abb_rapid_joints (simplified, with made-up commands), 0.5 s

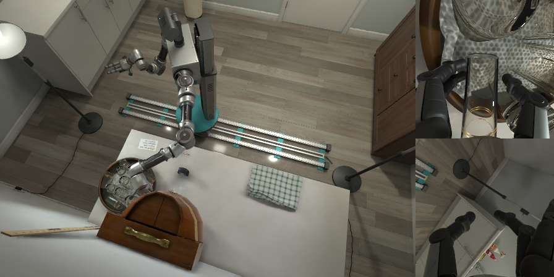R joints 26 -3 -45 130 -29 -115 6, 539 -120 902, 79 -12 -60, 59 41 69, 32, tips 0 -26 145, 23 103 129, 0 24 146, -23 101 131. L joints 95 85 -96 68 101 -78 112, 478 787 830, 22 -11 -97, 61 -76 23, 61, tips 0 40 145, 23 -38 146, 0 -39 146, -23 -103 129. Torso joints 553. Base. Camera 98 1175 2272, -6 -40 -92, -97 22 -3
T_ROB_R: MoveAbsJ [26.4,-3.4,-44.8,129.7,-28.6,-114.7,5.6], v10, fine, tool0;
T_ROB_R: g_MoveTo 32.4;
T_ROB_R: Set_thumb [0.0,-25.8,144.7];
T_ROB_R: Set_index [23.0,102.7,129.1];
T_ROB_R: Set_middle [0.0,24.3,146.3];
T_ROB_R: Set_ring [-23.0,100.7,130.9];
T_ROB_L: MoveAbsJ [94.7,84.6,-96.0,68.5,100.8,-78.3,112.5], v10, fine, tool0;
T_ROB_L: g_MoveTo 61.3;
T_ROB_L: Set_thumb [0.0,40.2,144.9];
T_ROB_L: Set_index [23.0,-38.4,146.5];
T_ROB_L: Set_middle [0.0,-38.7,146.4];
T_ROB_L: Set_ring [-23.0,-102.5,129.1];
Set_torso [553.4];
Set_base [0.0,0.0,0.0];

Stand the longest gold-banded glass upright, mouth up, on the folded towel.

T_ROB_R: g_MoveTo 32.2;
T_ROB_R: Set_thumb [0.0,-25.5,144.6];
T_ROB_R: Set_index [23.0,102.7,129.3];
T_ROB_R: Set_middle [0.0,24.9,146.6];
T_ROB_R: Set_ring [-23.0,103.3,128.4];
T_ROB_L: g_MoveTo 51.2;
T_ROB_L: Set_thumb [0.0,35.2,144.9];
T_ROB_L: Set_index [23.0,-33.4,146.5];
T_ROB_L: Set_middle [0.0,-33.7,146.4];
T_ROB_L: Set_ring [-23.0,-103.0,128.6];
